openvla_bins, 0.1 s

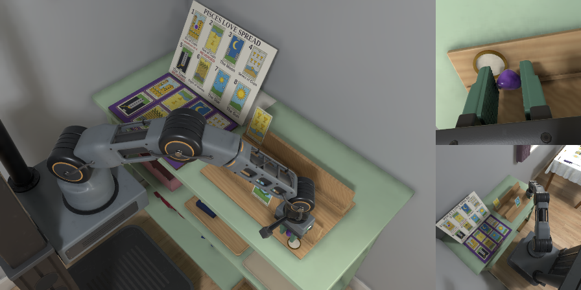R 207 248 1196, -1 65 76, -69 -56 47, 26. Base. Camera 1121, 0 -64 -76

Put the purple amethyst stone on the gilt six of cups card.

117 113 131 127 127 129 57 128 128 128
